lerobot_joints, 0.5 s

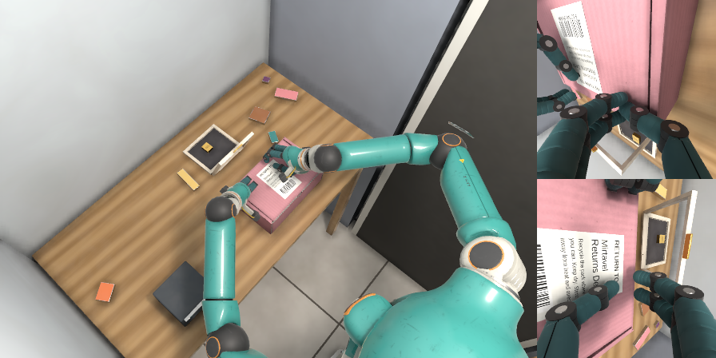R joints 68 61 -57 102 45 -59 53, 627 -214 910, 67 12 -74, 73 12 68, 16, tips 0 -17 145, 12 16 147, -12 16 147. L joints 73 16 -37 63 62 -63 -47, 624 -98 898, 29 -61 -74, 10 79 -61, 0, tips 0 0 144, 12 -7 146, -12 -6 146. Torso joints 464. Base. Camera 199 283 2023, 31 -35 -88, -71 -70 3
{"right_j1.pos": 67.5, "right_j2.pos": 61.4, "right_j3.pos": -56.7, "right_j4.pos": 101.8, "right_j5.pos": 45.0, "right_j6.pos": -58.6, "right_j7.pos": 53.0, "right_grip.pos": 13, "right_thumb_x.pos": 0.0, "right_thumb_y.pos": -17.1, "right_thumb_z.pos": 145.2, "right_index_x.pos": 11.5, "right_index_y.pos": 15.7, "right_index_z.pos": 146.8, "right_middle_x.pos": -11.5, "right_middle_y.pos": 15.9, "right_middle_z.pos": 146.8, "left_j1.pos": 73.0, "left_j2.pos": 15.9, "left_j3.pos": -36.5, "left_j4.pos": 63.4, "left_j5.pos": 62.3, "left_j6.pos": -63.3, "left_j7.pos": -47.5, "left_grip.pos": 0, "left_thumb_x.pos": 0.0, "left_thumb_y.pos": 0.1, "left_thumb_z.pos": 143.8, "left_index_x.pos": 11.5, "left_index_y.pos": -6.7, "left_index_z.pos": 146.4, "left_middle_x.pos": -11.5, "left_middle_y.pos": -6.0, "left_middle_z.pos": 146.5, "t1.pos": 463.9, "forward.pos": 0.0, "left.pos": 0.0, "turn_left.pos": 0.0}

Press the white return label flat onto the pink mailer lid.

{"right_j1.pos": 68.9, "right_j2.pos": 55.6, "right_j3.pos": -57.3, "right_j4.pos": 102.6, "right_j5.pos": 40.7, "right_j6.pos": -63.8, "right_j7.pos": 57.3, "right_grip.pos": 19, "right_thumb_x.pos": 0.0, "right_thumb_y.pos": -25.2, "right_thumb_z.pos": 147.8, "right_index_x.pos": 11.5, "right_index_y.pos": 16.0, "right_index_z.pos": 146.9, "right_middle_x.pos": -11.5, "right_middle_y.pos": 16.0, "right_middle_z.pos": 146.8, "left_j1.pos": 73.2, "left_j2.pos": 15.8, "left_j3.pos": -36.7, "left_j4.pos": 63.2, "left_j5.pos": 62.1, "left_j6.pos": -63.4, "left_j7.pos": -47.4, "left_grip.pos": 0, "left_thumb_x.pos": 0.0, "left_thumb_y.pos": -1.0, "left_thumb_z.pos": 143.6, "left_index_x.pos": 11.5, "left_index_y.pos": -2.7, "left_index_z.pos": 145.0, "left_middle_x.pos": -11.5, "left_middle_y.pos": -1.9, "left_middle_z.pos": 144.9, "t1.pos": 463.3, "forward.pos": 0.1, "left.pos": 0.1, "turn_left.pos": 0.0}
